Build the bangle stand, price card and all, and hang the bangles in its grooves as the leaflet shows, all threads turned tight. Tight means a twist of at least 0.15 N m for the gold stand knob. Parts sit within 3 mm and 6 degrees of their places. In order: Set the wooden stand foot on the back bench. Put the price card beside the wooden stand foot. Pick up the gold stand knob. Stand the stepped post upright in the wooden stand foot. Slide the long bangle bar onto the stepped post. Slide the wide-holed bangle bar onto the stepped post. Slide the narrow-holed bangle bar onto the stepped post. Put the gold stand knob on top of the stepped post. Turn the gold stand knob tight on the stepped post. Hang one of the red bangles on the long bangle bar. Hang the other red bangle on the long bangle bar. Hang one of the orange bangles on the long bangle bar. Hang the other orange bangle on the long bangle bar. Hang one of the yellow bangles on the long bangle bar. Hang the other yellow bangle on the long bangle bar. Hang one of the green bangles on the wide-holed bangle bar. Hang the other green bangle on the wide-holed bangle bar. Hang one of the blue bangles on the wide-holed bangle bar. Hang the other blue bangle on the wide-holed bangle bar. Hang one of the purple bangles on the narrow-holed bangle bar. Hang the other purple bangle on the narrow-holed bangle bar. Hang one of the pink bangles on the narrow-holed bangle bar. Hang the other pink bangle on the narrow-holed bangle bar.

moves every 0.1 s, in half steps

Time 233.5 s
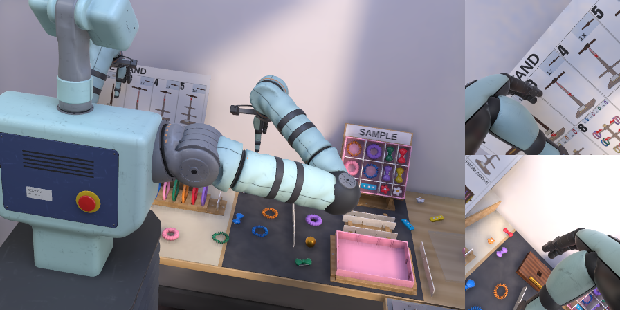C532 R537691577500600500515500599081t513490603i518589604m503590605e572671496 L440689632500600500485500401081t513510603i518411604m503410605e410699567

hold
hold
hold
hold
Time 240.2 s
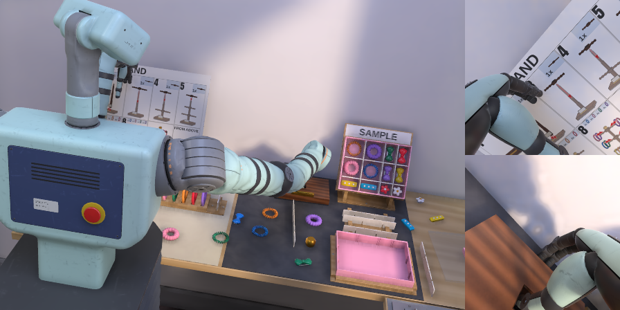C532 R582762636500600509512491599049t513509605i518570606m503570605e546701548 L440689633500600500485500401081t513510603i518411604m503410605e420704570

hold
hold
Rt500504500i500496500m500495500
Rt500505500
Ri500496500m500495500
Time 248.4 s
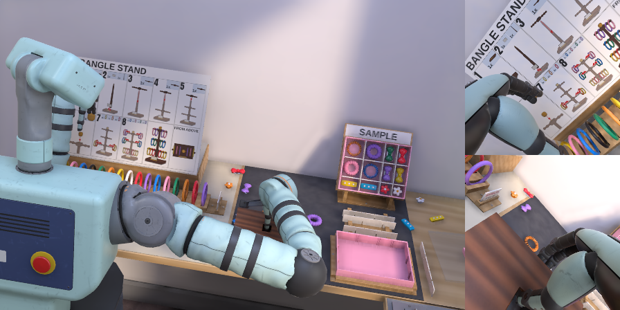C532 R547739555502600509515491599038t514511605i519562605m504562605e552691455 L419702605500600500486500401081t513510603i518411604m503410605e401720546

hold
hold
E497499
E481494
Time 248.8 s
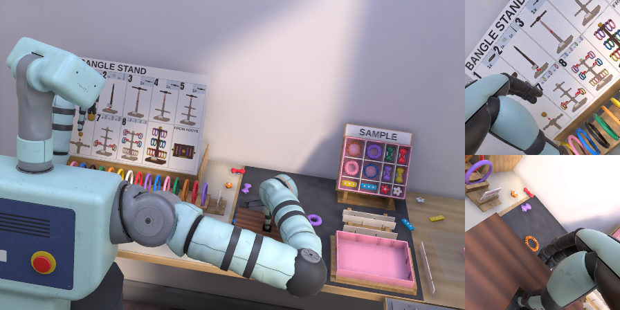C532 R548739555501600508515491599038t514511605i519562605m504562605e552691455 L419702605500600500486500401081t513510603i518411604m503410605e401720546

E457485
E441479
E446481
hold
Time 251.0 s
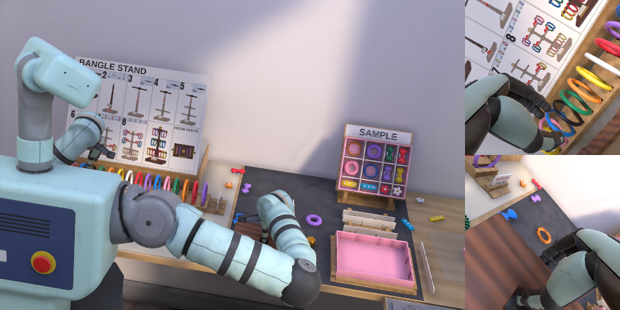C532 R547751556501600508515492599038t515511605i516562605m504562605e550699456 L423733596475597508484504401027t513481605i518442605m504441605e377735544

L506548483504500509500t500499500i500499500m500501500
L502548485504500509500i500497501
L497544489502500508500
L494538494m500499500e475500506
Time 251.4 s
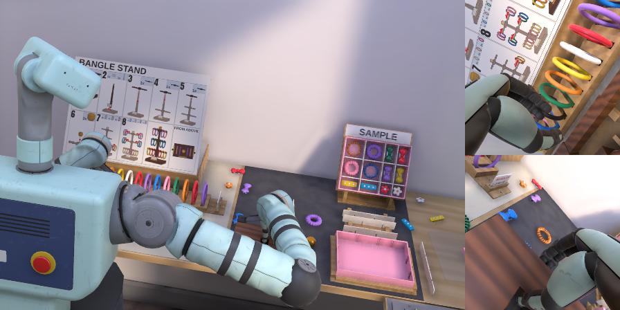C532 R547751556501600508515491599038t513511605i516562605m504562605e550699456 L424744594468594511484505401025t513479604i518442606m504442605e372737543

L490536496
L487532499
L490516501
L496502500
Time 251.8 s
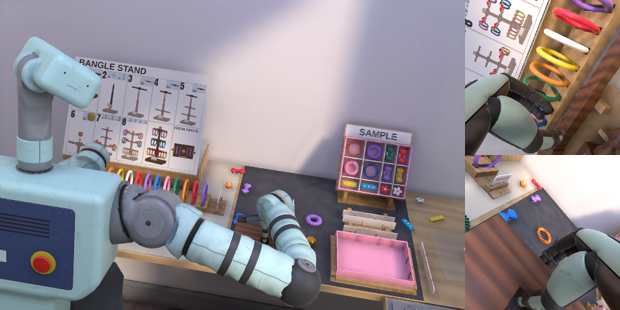C532 R547751556501600508515491599038t513511605i516562605m504562605e550699456 L423751594467594510484505401025t513480604i518442606m504441605e367738543

hold
hold
Rt500539486m501487496
hold
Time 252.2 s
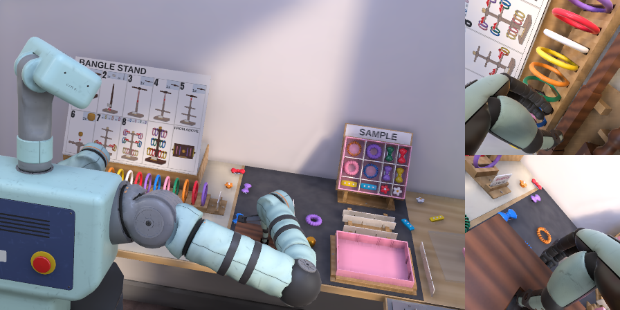C532 R547751556501600508515491599038t513511605i516562605m504562605e550699456 L423751594468594510484505401025t513480604i518442606m504441605e367738543

L497494498
L495492497
hold
hold
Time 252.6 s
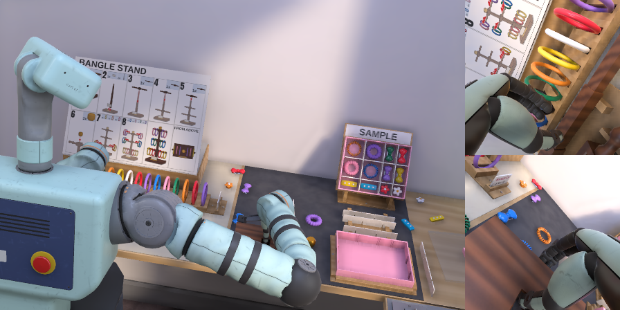C532 R547751556501600508515491599038t510511605i516562605m505562605e550699456 L422750594468594510484505401025t513480604i518442606m504441605e367738543

R497494498
R495508497
R496524495
R496526495t505539486
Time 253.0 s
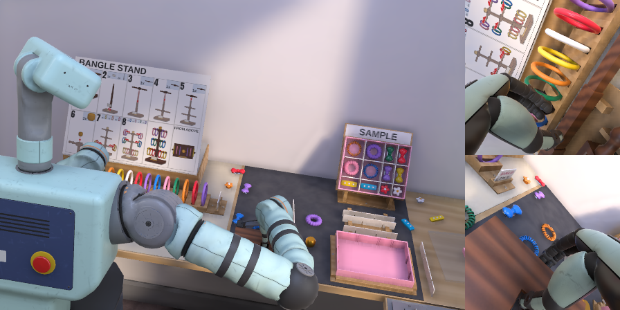C532 R547756555501600508515492599038t510511605i516562605m505562605e550701456 L422750594468594510484505401025t513480604i518442606m504441605e367738543

R496520495
R495512497
R497508498
R498508496500500500500
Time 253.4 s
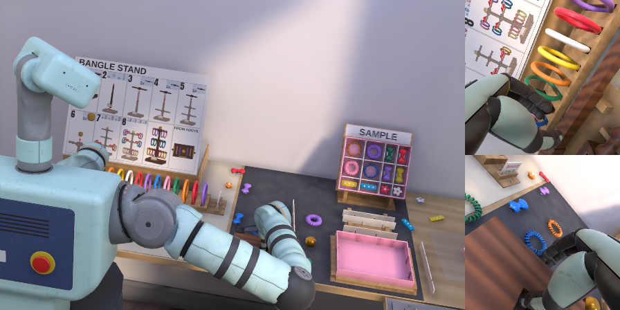C532 R547759555501600508515492599038t510513604i516563605m505563606e549704456 L422750594468594510484505401025t513480604i518442606m504441605e367738543

R498508496
R498506496t506537487i501474492m499484495
hold
hold
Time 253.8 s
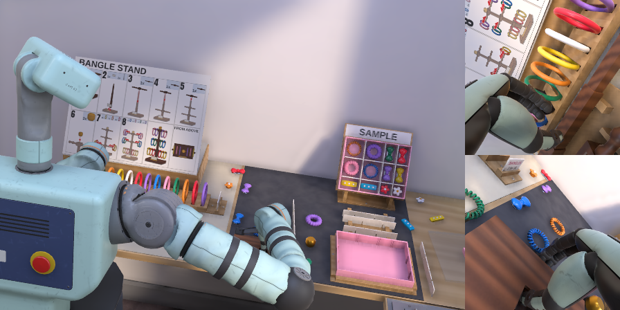C532 R547761555501600507515493599038t511514604i517564606m504565606e548705457 L422750594468594510484505401025t513480604i518442606m504441605e367738543

hold
R498500496504500500500t503519496i500485497m500491498
Rt500499500i499500500m500499500
Ri500501500m500501500
Rt500499500i500501500m500501500
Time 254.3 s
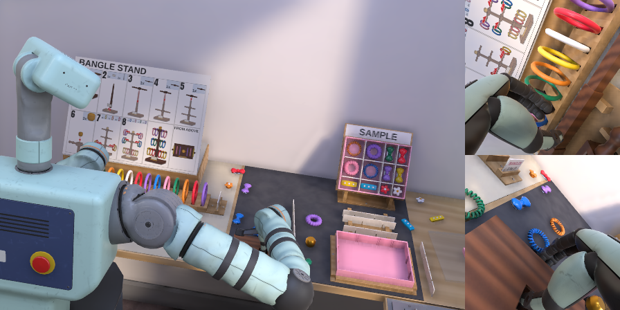C532 R547761555501600508515492599042t510512604i517566606m504566607e548706456 L422750594468594510484505401025t513480604i518442606m504441605e367738543

Rt500499500i500501500m500502500
Rt500498500i500502500m500502500
R498496499t501493500i500506499m500506499
Rt502496500m500504499
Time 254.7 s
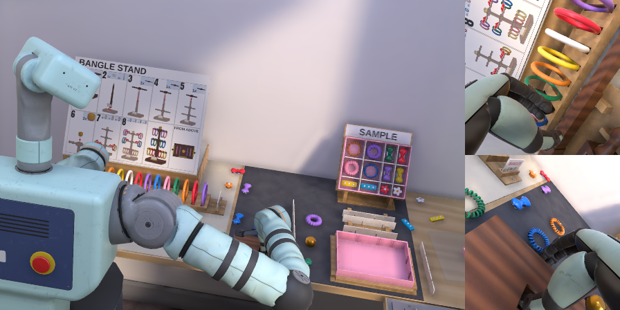C532 R547762555501600509515491599047t511509604i517569606m504570607e548706456 L422750593468594510484505401025t513480604i518442606m504441605e367738543

Rt502498500i500502499m500501499
Rt501501500i500499500
R496480500501498498500t501507500i500494500m500494499
R491452504501496498500t501513500i500489500m500489499
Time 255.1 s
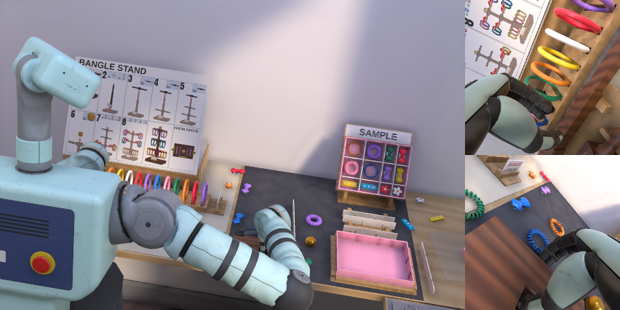C532 R547760555501600509514491599048t512509604i517570605m504570605e548705456 L422750594468594510484505401025t513480604i518442606m504441605e367738543

R478440524502488501500t500512500i500488500m500488500
R458452556503474502500t500498500i500488500m499488500
R445464581504464500500t500502500i500498500m500499500
R441468588504462500500t501516497i500492498m500497499 L498498499
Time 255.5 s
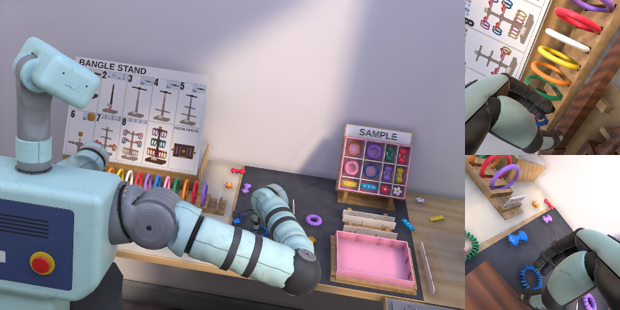C532 R539750567499599511497489599029t513516604i517557605m503557605e552699467 L422750593468594510484505401025t513480604i518442606m504441605e367738543

R442466586506462501500t500504500i500497500m500497500e501518590
R440466585506462501500t500503500e491528591
R443468580505462503500t500501500i500499500m500499500e485528592
R450470573503462502500t502518495i500490497m500495498
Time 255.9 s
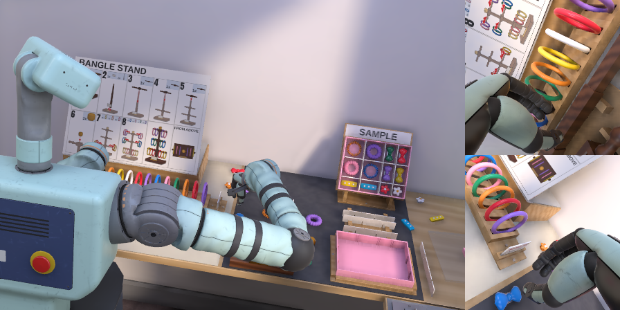C532 R526744585495599513469486594018t513524604i517554605m503555605e551703486 L422750593468594510484505401025t513480604i518442606m504441605e367738543

R456476560504462500500t500501500i501500500m500499500
R465480544504462500500t500507498i500494498m500496499
R476486532503462499500t499492503i500505502m500502501
R481488523501462498500
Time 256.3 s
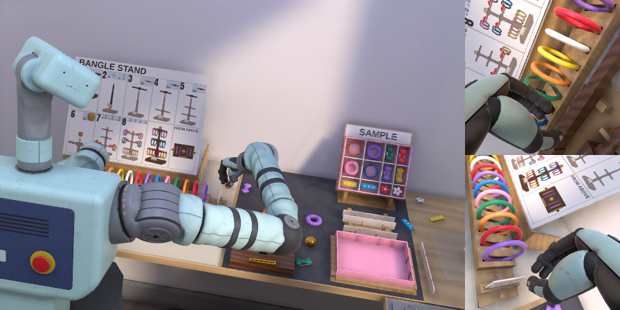C532 R519741596491599513443484581007t513531603i518549604m503552604e547706501 L422750593468594510484505401025t513480604i518442606m504441605e367738543

R486492515501464498500m500502501
R491494511501464498500
R494494506499462497500t500499500
R494494501498464496500
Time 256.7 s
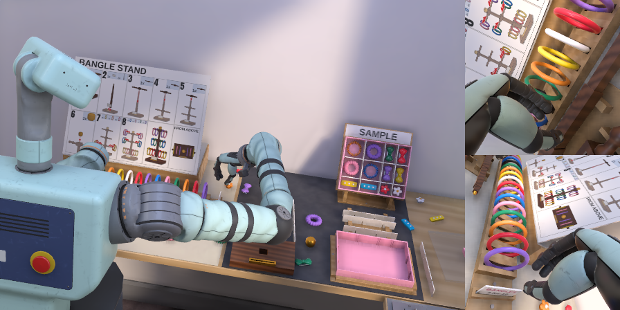C532 R517740599489599510422485561016t513525605i518553606m503554605e543707510 L422750593468594510484505401025t513480604i518442606m504441605e367738543

R497498498498464496500
R498498499499462497500
R498500499499462497500
R497504498498464496500
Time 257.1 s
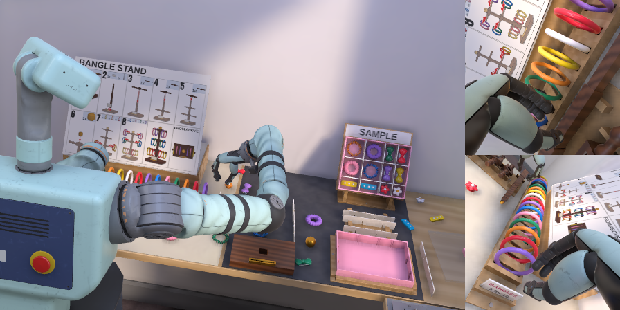C532 R517741599489599506408487536016t513525605i518553606m503554605e539705519 L422750593468594510484505401025t513480604i518442606m504441605e367738543

R495516497498468496500
R494536499498474496500
R494536499499484497500
hold
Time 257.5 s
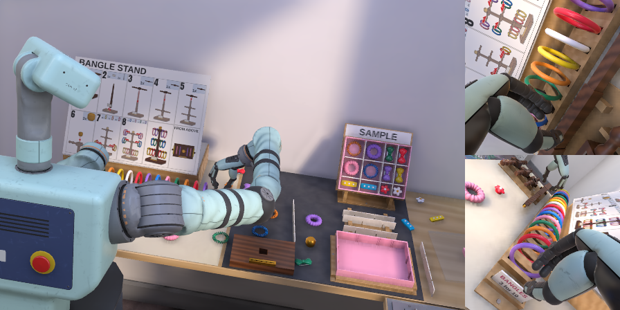C532 R516747599489599502402489517016t513525605i518553606m503554605e533706525 L422750593468594510484505401025t513480604i518442606m504441605e367738543

R498500496
hold
hold
R497518501
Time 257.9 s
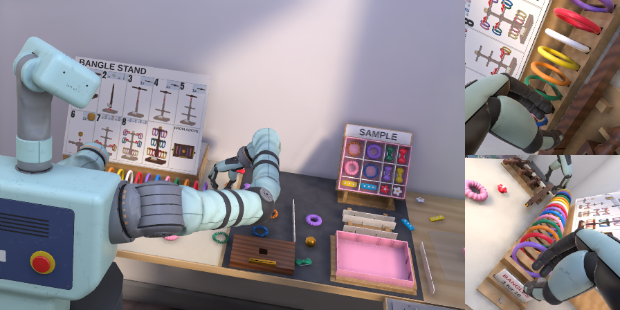C532 R516748599490599502402490517016t513525605i518553606m503554605e533706525 L422750593468594510484505401025t513480604i518442606m504441605e367738543

R495538504498500499500
R494538501
R494528499
R495514497
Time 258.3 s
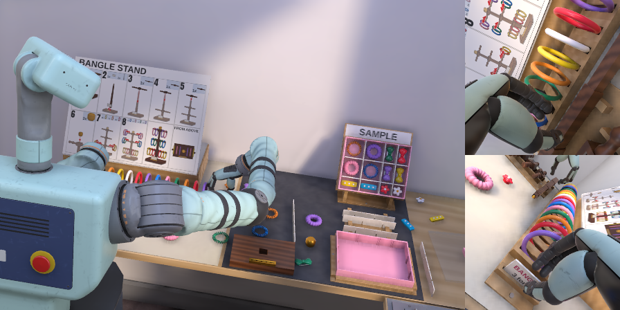C532 R515756600490599501402490517016t513525605i518553606m503554605e530709527 L422750594468594510484505401025t513480604i518442606m504441605e367738543

hold
hold
Rt500503500i500496500m500497500
Rt500505500i500494500m500495500
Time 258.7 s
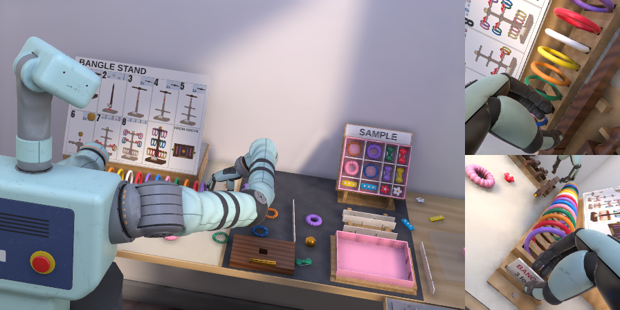C532 R515757600490600502402490517015t513525605i518553606m503553605e530710527 L422750593468594510484505401025t513480604i518442606m504441605e367738543

Rt500505500i500494500m500495500
Rt500505500i500493500m500495500
Rt500505500i500493500m500495500
R498496499t500505500m500495500
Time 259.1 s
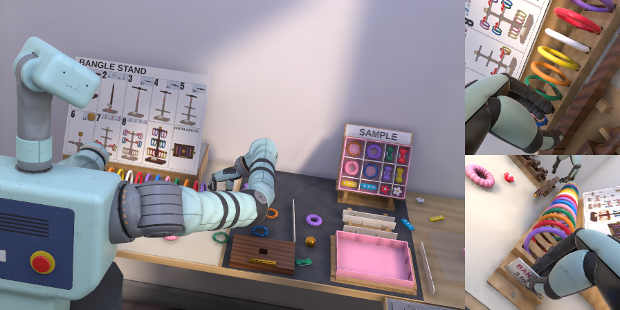C532 R515757600490600502402490517002t513531605i518545606m503547605e530710527 L422750593468594510484505401025t513480604i518442606m504441605e367738543

Rt500505500m500495500
Rt500504498i500496498m500499499
Rt501510496i499494498m500499498
Rt501515494i499491497m500498498
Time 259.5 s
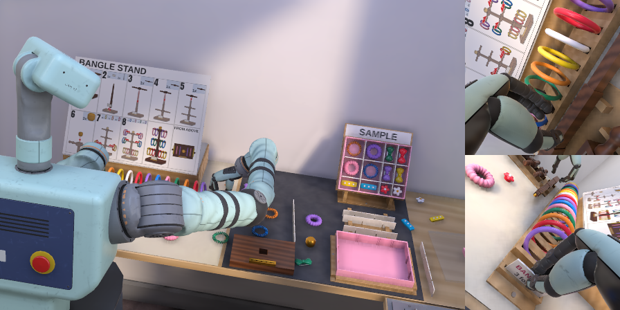C532 R515757600490600502402490517000t513532605i518542605m503544605e530709527 L422750593468594510484505401025t513480604i518442606m504441605e367738543

hold
R498492496t502515494i499490496m500496499
R498480496
R498464496500502500500
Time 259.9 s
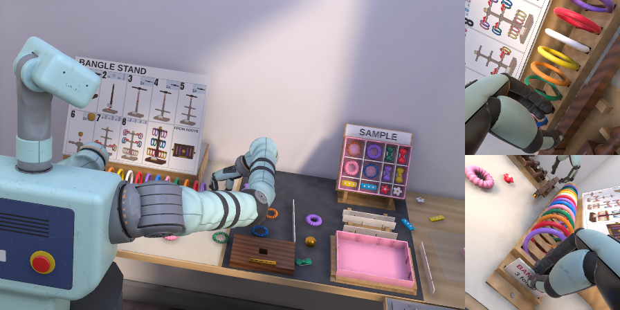C532 R515755600490600502402490517000t513533604i517542606m503544605e531709527 L422750593468594510484505401025t513480604i518442606m504441605e367738543

R505448484502510501500
R511444467502520504500
R516464451504528505500
R520488442506534506500
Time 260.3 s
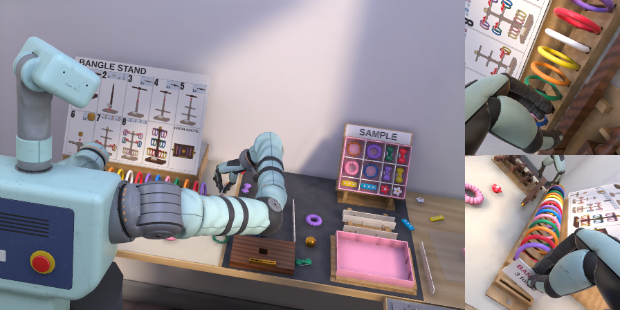C532 R517746595489599504405489528000t513533604i517542605m503544605e540708515 L422750593468594510484505401025t513480604i518442606m504441605e367738543

R522500438505536508500
R522500438505536508500
R522500438506536506500
R522502438506536506500
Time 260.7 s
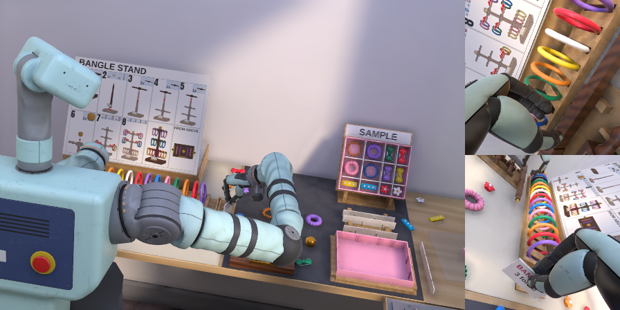C532 R523747581488598513418482555000t513533604i517542605m503544605e548709492 L422750593468594510484505401025t513480604i518442606m504441605e367738543

R522502438503536507500
R521500440503536507500
R521500440506536506500
R519502439506536506500
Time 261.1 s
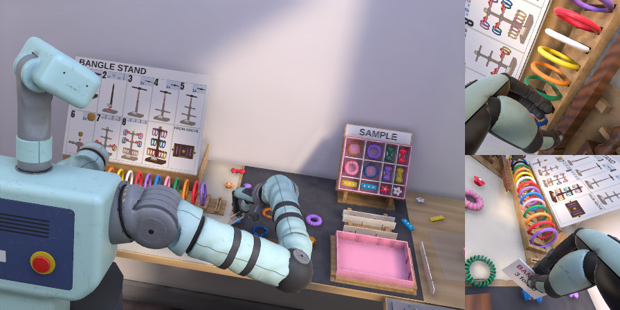C532 R528747570488597519435478573000t513533604i517542605m503544605e550707470 L422750593468594510484505401025t513480604i518442606m504441605e367738543

R520502437504536505500
R521502440504536505500
R523498441502538504500
R524494442498538503500
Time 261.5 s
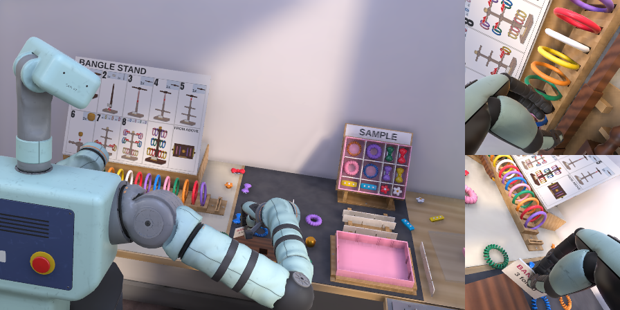C532 R534748555491596526463472589000t513533604i517542605m503544605e547704451 L422750593468594510484505401025t513480604i518442606m504441605e367738543

R526490443490534501500
R527486446485534498500e492462455
R527484449483534497500e491468461
R529486450482532498500e491472466
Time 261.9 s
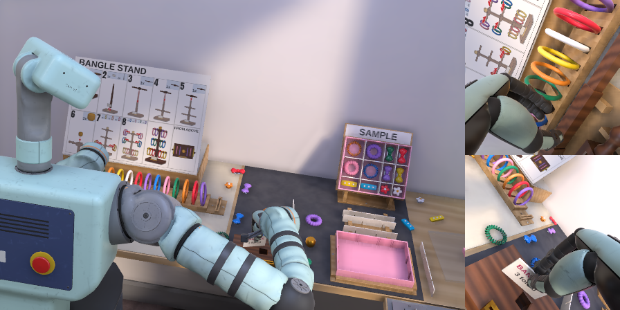C532 R540746543497598519488481597000t513533604i517542605m503544605e545696440 L422750593468594510484505401025t513480604i518442606m504441605e367738543

R525498456484528499500
R517510466488522500500
R510508480494512499500
Rt501514495i500491496m501496497
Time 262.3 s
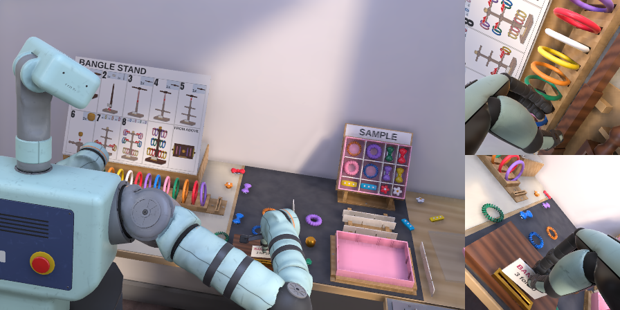C532 R545747535500599511504489599000t513533604i517542605m503544605e543694435 L422750593468594510484505401025t513480604i518442606m504441605e367737543

hold
hold
hold
hold
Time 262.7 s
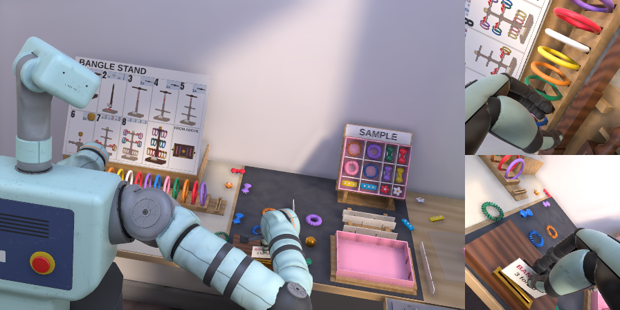C532 R545747535500599510504490599000t513533604i518542605m504544605e543694435 L422750593468594510484505401025t513480604i518442606m504441605e367737543

hold
R497498501
hold
hold
hold
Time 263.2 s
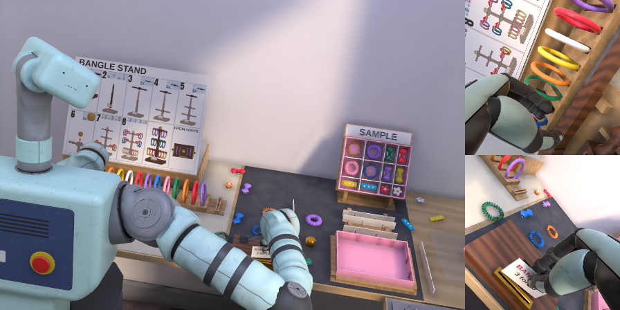C532 R545747536500599510504490599000t513533604i518542605m504544605e543694435 L422750593468594510484505401025t513480604i518442606m504441605e367737543

R499502497501514498500
R500510496503524499500
R499512497503520499500
R497512498501512498500
